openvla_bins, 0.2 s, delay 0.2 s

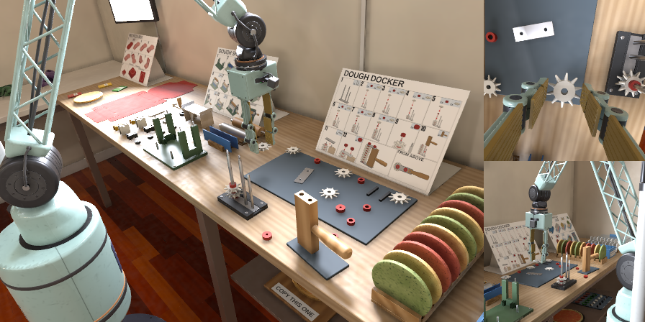R 62 -62 1152, 15 85 51, -77 42 -48, 54. Camera 672, -13 -86 -50

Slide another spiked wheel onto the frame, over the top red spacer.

104 122 99 128 127 128 65
